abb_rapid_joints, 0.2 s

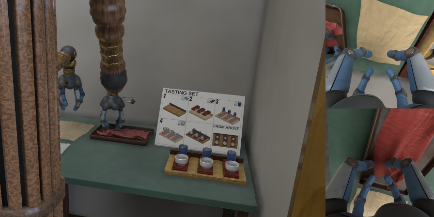R joints -10 33 -12 53 6 -86 -136, 745 -53 29, 0 0 -100, -91 42 0, 50, tips 0 -35 179, 35 0 178, 0 35 178, -34 0 179. L joints -25 25 26 83 -11 -101 -35, 722 176 129, 7 1 -100, -84 54 -5, 66, tips 0 43 179, 43 0 179, 0 -43 179, -43 0 179. Torso joints 561. Base. Camera -776 -558 617, 95 14 -28, 17 -98 6
T_ROB_R: MoveAbsJ [-9.9,33.1,-11.9,53.3,6.4,-85.6,-135.7], vmax, fine, tool0;
T_ROB_R: g_MoveTo 49.9;
T_ROB_R: Set_thumb [0.0,-34.7,178.7];
T_ROB_R: Set_index [34.7,-0.2,178.4];
T_ROB_R: Set_middle [-0.3,34.8,178.3];
T_ROB_R: Set_ring [-34.4,0.1,178.9];
T_ROB_L: MoveAbsJ [-24.6,24.7,26.0,82.6,-11.4,-100.8,-34.8], vmax, fine, tool0;
T_ROB_L: g_MoveTo 66.0;
T_ROB_L: Set_thumb [0.0,42.9,178.6];
T_ROB_L: Set_index [42.8,-0.1,178.5];
T_ROB_L: Set_middle [0.1,-42.7,178.8];
T_ROB_L: Set_ring [-42.8,-0.1,178.6];
Set_torso [560.8];
Set_base [0.0,0.0,0.0];

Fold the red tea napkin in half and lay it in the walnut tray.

T_ROB_R: MoveAbsJ [-9.6,32.8,-11.9,53.6,6.4,-85.6,-136.0], vmax, fine, tool0;
T_ROB_R: g_MoveTo 50.4;
T_ROB_R: Set_thumb [0.0,-35.0,178.3];
T_ROB_R: Set_index [35.1,-0.2,178.6];
T_ROB_R: Set_middle [-0.3,35.2,178.4];
T_ROB_R: Set_ring [-34.9,0.1,178.7];
T_ROB_L: g_MoveTo 66.1;
T_ROB_L: Set_thumb [0.0,42.7,178.5];
T_ROB_L: Set_index [43.2,0.0,178.7];
T_ROB_L: Set_middle [0.1,-43.0,178.9];
T_ROB_L: Set_ring [-43.1,-0.4,178.4];
Set_base [-0.1,0.0,0.0];
